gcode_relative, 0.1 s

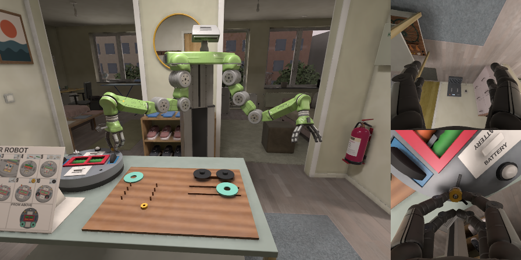R 257 -628 94, 0 0 -100, -84 -55 0, 21, tips 18 -18 146, 18 18 146, -18 7 142, -18 -7 142. L 550 454 73, 41 -14 -90, 32 95 0, 126, tips 18 74 147, 18 -74 147, -18 -74 147, -18 74 147. Base. Camera 1327 -557 506, -89 33 -31, 35 94 -1

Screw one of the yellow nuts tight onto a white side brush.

T1 G91 G1 X3.2 Y1.0 Z0.0 A0.0 B0.0 C-10.9 S5.9
